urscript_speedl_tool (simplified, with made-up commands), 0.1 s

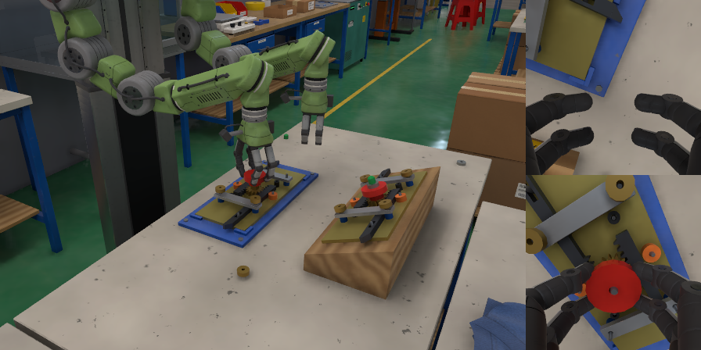R -19 527 1041, 0 100 0, -53 0 85, 36, tips 19 -26 146, 18 26 146, -18 26 146, -18 -26 146. L 139 498 1189, 0 100 0, 15 0 99, 36, tips 19 26 131, 18 -26 130, -18 -26 130, -18 26 131. Base. Camera 598, 0 45 89, 100 0 0

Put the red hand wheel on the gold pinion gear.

right: speedl(in_tool([0.005, -0.008, 0.015, -0.01, 0.01, -0.24]), a=5)
right: rq_move(213)
right: set_thumb([0.000, 0.000, 0.000])
right: set_index([0.000, 0.000, 0.000])
right: set_middle([0.000, 0.000, 0.000])
right: set_ring([0.000, 0.000, 0.000])
left: speedl(in_tool([0.000, 0.000, 0.000, 0.00, 0.00, 0.00]), a=5)
left: rq_move(183)
left: set_thumb([0.000, 0.000, 0.000])
left: set_index([0.000, 0.000, 0.000])
left: set_middle([0.000, 0.000, 0.000])
left: set_ring([0.000, 0.000, 0.000])
set_base([0.000, 0.000, 0.00])
